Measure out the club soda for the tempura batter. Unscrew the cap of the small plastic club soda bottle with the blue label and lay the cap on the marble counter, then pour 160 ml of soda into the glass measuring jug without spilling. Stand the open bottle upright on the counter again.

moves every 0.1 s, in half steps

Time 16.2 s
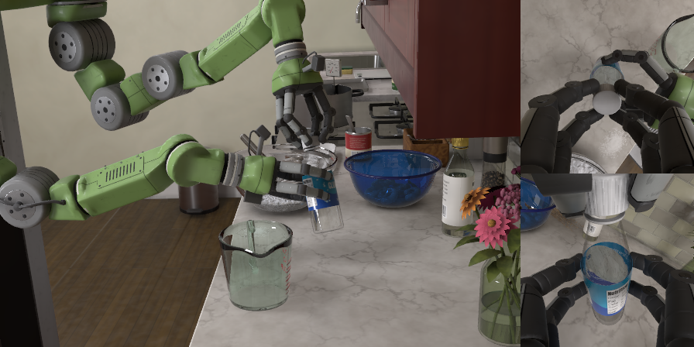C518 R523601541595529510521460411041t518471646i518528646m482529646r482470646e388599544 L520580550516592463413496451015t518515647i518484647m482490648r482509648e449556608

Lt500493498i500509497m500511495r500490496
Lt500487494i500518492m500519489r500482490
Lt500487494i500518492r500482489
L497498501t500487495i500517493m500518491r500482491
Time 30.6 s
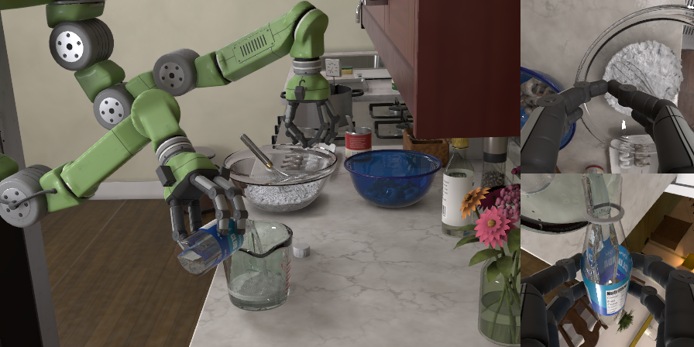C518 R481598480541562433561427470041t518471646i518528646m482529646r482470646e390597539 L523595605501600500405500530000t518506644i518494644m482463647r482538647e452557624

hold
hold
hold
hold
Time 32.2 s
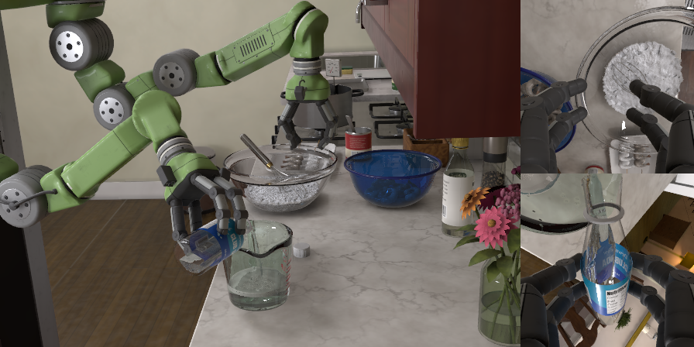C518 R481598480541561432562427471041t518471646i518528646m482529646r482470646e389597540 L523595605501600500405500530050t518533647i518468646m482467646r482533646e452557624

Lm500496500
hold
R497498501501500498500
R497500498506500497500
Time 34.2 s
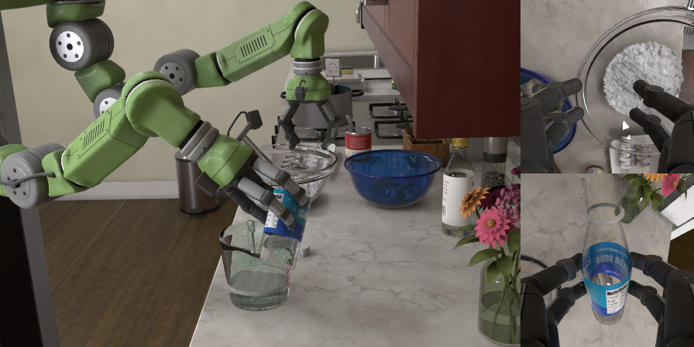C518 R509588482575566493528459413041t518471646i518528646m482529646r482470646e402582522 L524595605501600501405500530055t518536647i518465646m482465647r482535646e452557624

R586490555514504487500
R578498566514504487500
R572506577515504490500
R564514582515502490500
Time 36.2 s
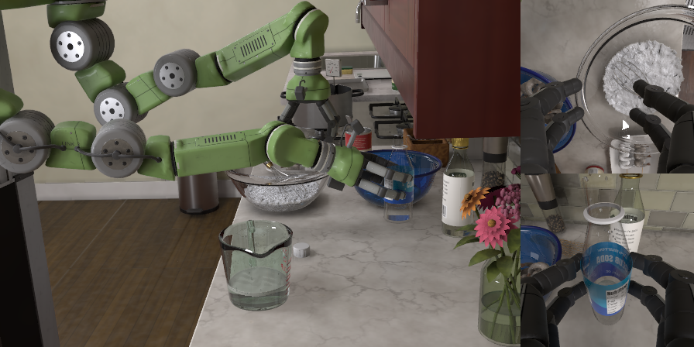C518 R565609567592538509510499401041t518471646i518528646m482529646r482470646e429580553 L524596605501600500405500530055t518536647i518465646m482465647r482535646e452557624

R508522514
R504518505501500498500 L497498498
R502514501
R498506499
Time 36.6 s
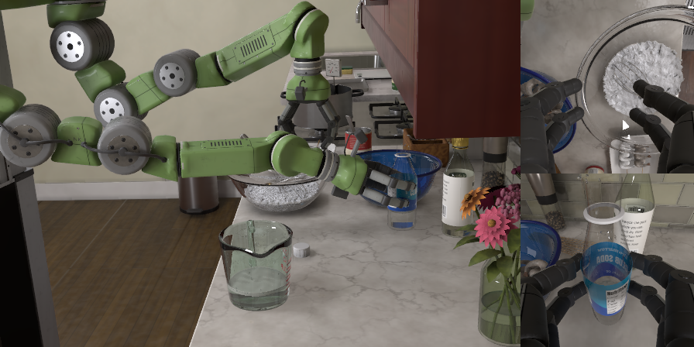C518 R567614569592537509510500401041t518471646i518528646m482529646r482470646e432579555 L524596605501600500405500530055t518536647i518465646m482465647r482535646e452557624

R497498498
hold
hold
hold
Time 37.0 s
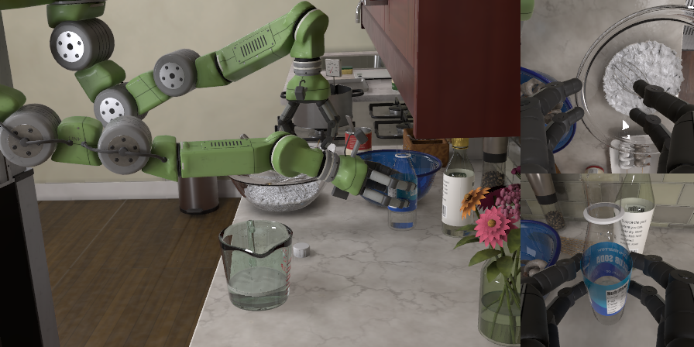C518 R567614569592537509510500401041t518471646i518528646m482529646r482470646e432579555 L524596605501600500405500530055t518536647i518465646m482465647r482535646e452557624

hold
R497496498 L495498497
hold
R495496497
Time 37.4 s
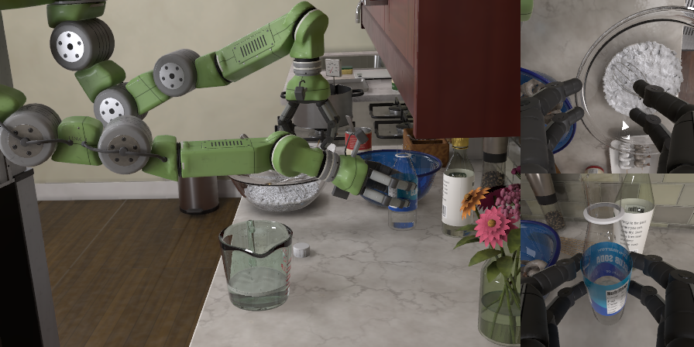C518 R567614569592537509510500401041t518471646i518528646m482529646r482470646e432579555 L523596605501600500405500530055t518536647i518465646m482465647r482535646e452557624

hold
hold
R498500499
R498504499
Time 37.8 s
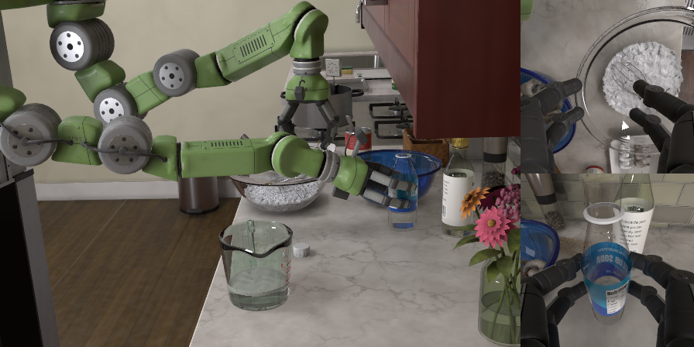C518 R567614569592537509510500401041t518471646i518528646m482529646r482470646e432579555 L523596605501600500405500530055t518536647i518465646m482465647r482535646e452557624

hold
R496500500
hold
hold
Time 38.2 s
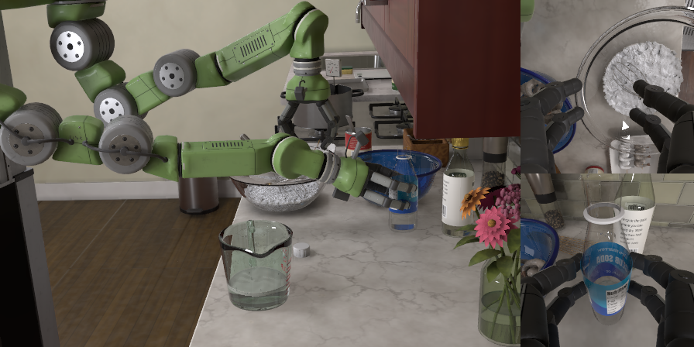C518 R567615569592537509510500401041t518471646i518528646m482529646r482470646e433579555 L523596605501600500405500530055t518536647i518465646m482465647r482535646e452557624

Rt500511497i500485496m500485496r500516496
Rt500504499i500495499m500495499r500506499
Rt500499500i500501500m500501500r500499500
Rt500499500i500501500m500501500r500499500
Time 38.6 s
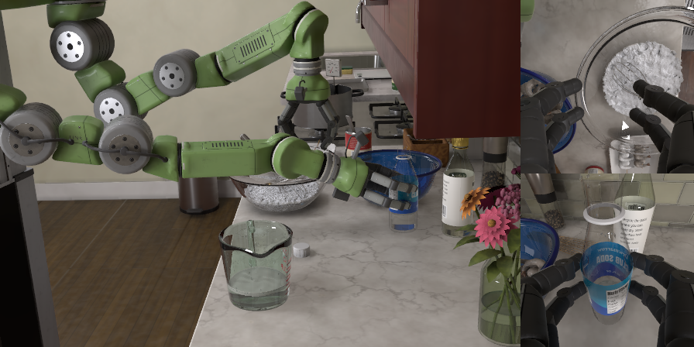C518 R567615569592537509510500401045t518469646i518530646m482531646r482468646e433579555 L523596605501600500405500530055t518536647i518465646m482465647r482535646e452557624

Rt500499500i500501500m500501500r500499500
Rt500498500i500501500m500501500r500499500
Rt500495500i500505500m500504500r500495500
Rt500488500i500513500m500512500r500489500
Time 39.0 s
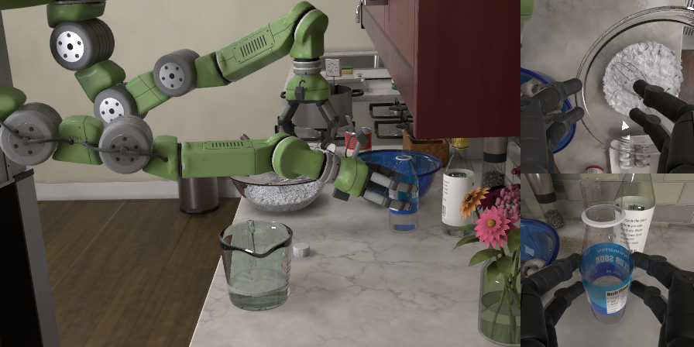C518 R567614569592537509510500401053t518465646i518534646m482534646r482464647e433579555 L523596605501600500405500530055t518536647i518465646m482465647r482535646e452557624

Rt500487500i500514500m500514500r500486499
Rt500492500m500510500r500491500
Ri500504500m500504500r500497500
hold
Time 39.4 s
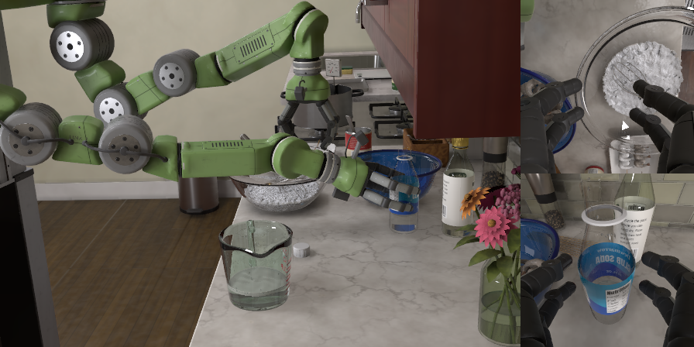C518 R567614569592537509510500401075t518454646i518546646m482546646r482454646e433579555 L523596605501600500405500530055t518536647i518465646m482465647r482535646e452557624

hold
hold
R486492497t500495500i500505500m500505500r500495500
R472486496
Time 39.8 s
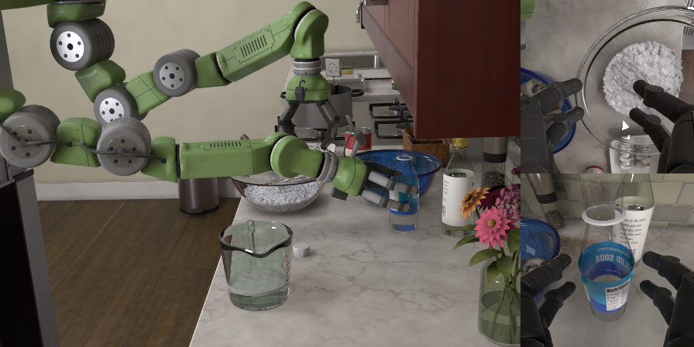C518 R566614569592537509510500401080t518452646i518548646m482548646r482452647e432580554 L523596605501600500405500530055t518536647i518465646m482465647r482535646e452557624

R457478495t500496500
R447468493e451540493
R434460491
R427456491
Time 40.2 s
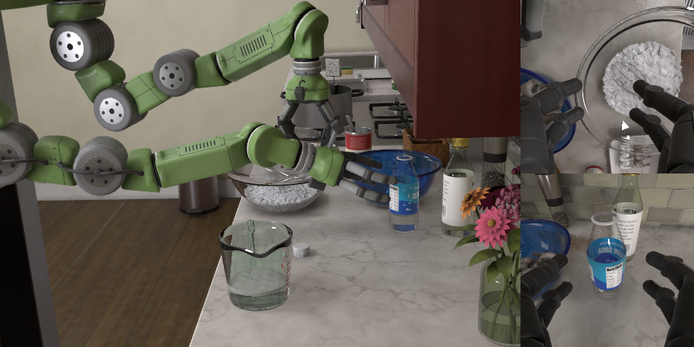C518 R553607567592537509510500401085t518449646i518550646m482550646r482449647e420588553 L523596605500600500405500530055t518536647i518465646m482465647r482535646e452557624

R436460492
R448466494
R463474496
R472482496
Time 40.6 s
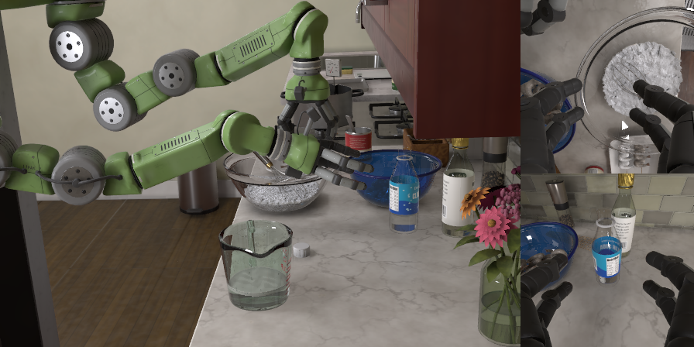C518 R543600566592537509510500401085t518449646i518550646m482551646r482449647e410592552 L523595605501600500405500530055t518536647i518465646m482465647r482535646e452557624

R483488497 L498498499
R494494499
hold
hold
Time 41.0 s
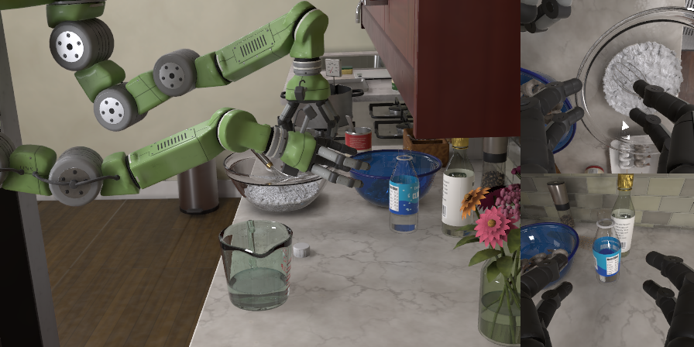C518 R542600566592537509510500401085t518449646i518550646m482551646r482449647e409593552 L523595605501600500405500530055t518536647i518465646m482465647r482535646e452557624

hold
hold
hold
R497500501
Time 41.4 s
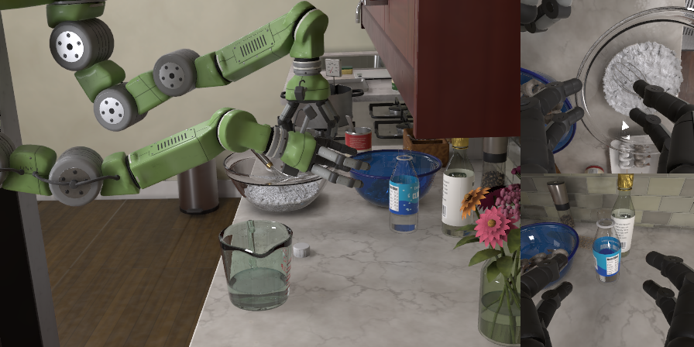C518 R542600566592537509510500401085t518449646i518550646m482551646r482449647e409593552 L523595605501600500405500530055t518536647i518465646m482465647r482535646e452557624

hold
hold
hold
hold
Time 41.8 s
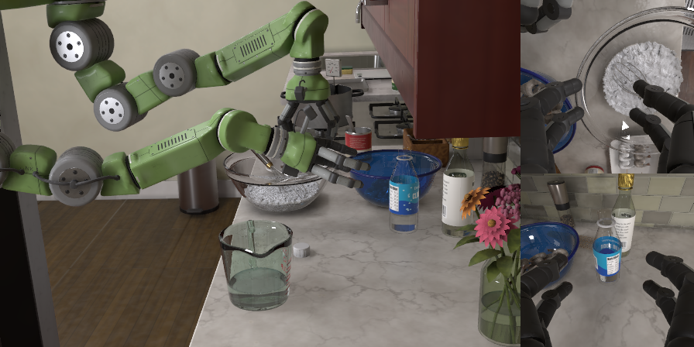C518 R542600566592537509510500401085t518449646i518550646m482551646r482449647e409593552 L523595605501600500405500530055t518536647i518465646m482465647r482535646e452557624

hold
hold
hold
hold
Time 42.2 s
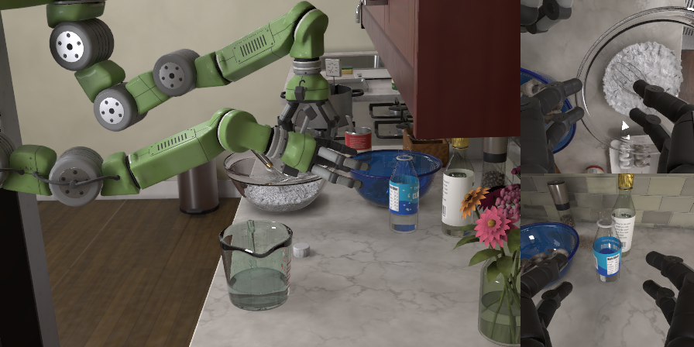C518 R542600566592537509510500401085t518449646i518550646m482551646r482449647e409593552 L523595605501600500405500530055t518536647i518465646m482465647r482535646e452557624

hold
hold
hold
hold
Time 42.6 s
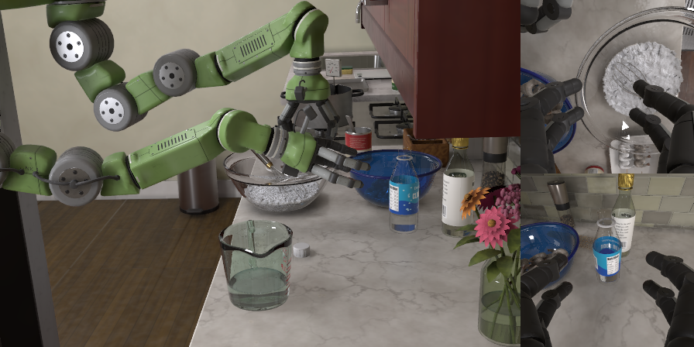C518 R542600566592537509510500401085t518449646i518550646m482551646r482449647e409593552 L523595605501600500405500530055t518536647i518465646m482465647r482535646e452557624

hold
hold
hold
hold
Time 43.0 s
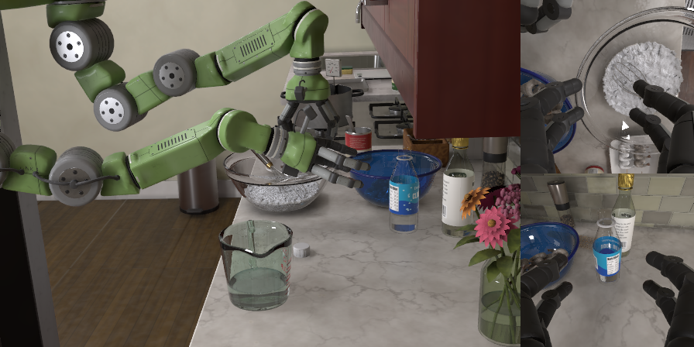C518 R542600566592537509510500401085t518449646i518550646m482551646r482449647e409593552 L523595605501600500405500530055t518536647i518465646m482465647r482535646e452557624

done
